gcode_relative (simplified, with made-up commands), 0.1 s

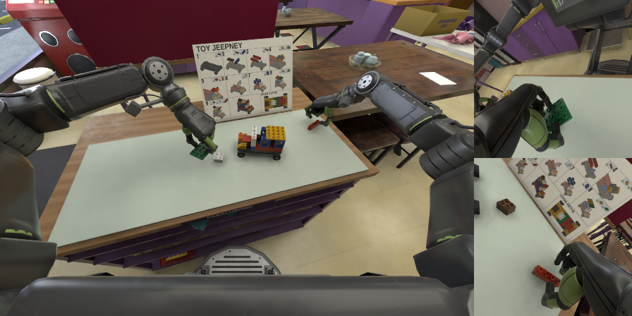R 638 -336 35, -1 -1 -100, 77 64 -1, 22, tips 17 21 107, 17 72 108, 6 44 74, -10 41 66, -21 39 60. L 422 108 102, -1 0 -100, 49 87 -1, 19, tips 17 -23 107, 17 -71 107, 6 -45 63, -10 -42 56, -22 -41 51. Base. Head 0 52. Camera 98 -1 476, 61 0 -79, 0 -100 0

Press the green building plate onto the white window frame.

T1 G91 G1 X0.0 Y0.0 Z0.0 A0.0 B0.0 C0.0 S21.9
T2 G91 G1 X12.1 Y-24.7 Z4.3 A0.3 B0.0 C3.3 S4.0
